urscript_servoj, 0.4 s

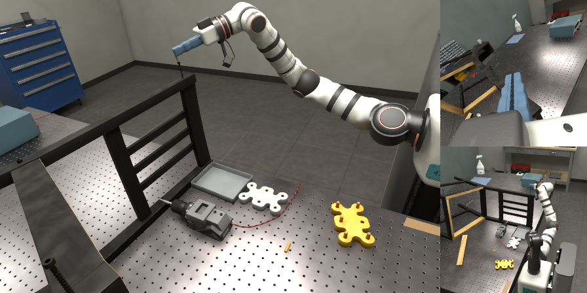R joints 52 107 69 73 -69 11, 255 -711 404, 73 -63 -27, -68 -72 -13, 3. Torso joints 566. Camera 876 -182 627, -68 -47 -56, -51 86 -10
servoj([0.9024, 1.8729, 1.1995, 1.2755, -1.2048, 0.1985])
rq_move(248)
set_torso([0.566])

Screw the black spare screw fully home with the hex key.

servoj([0.8707, 1.9508, 0.9220, 1.8229, -1.1182, -0.2825])
rq_move(254)
